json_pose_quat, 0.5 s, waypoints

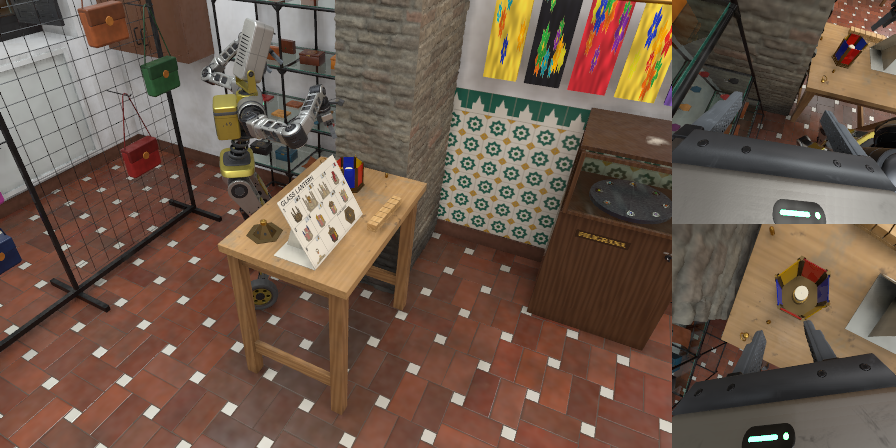R 407 -231 264, 32 -1 -95, -2 -100 0, 54. L 206 335 406, 66 -41 -63, -58 -81 -8, 110. Base. Camera 30 -2209 1223, 16 79 -59, 98 -20 -1
{"right": {"position": [0.407, -0.231, 0.264], "rotation": [0.001, 0.987, -0.010, 0.162], "gripper": 0.054}, "left": {"position": [0.206, 0.335, 0.406], "rotation": [0.094, 0.854, -0.294, 0.418], "gripper": 0.110}, "base": [0.000, 0.000, 0.000]}

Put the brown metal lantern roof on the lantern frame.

{"left": {"rotation": [0.094, 0.854, -0.294, 0.419]}, "base": [0.002, 0.000, -0.067]}
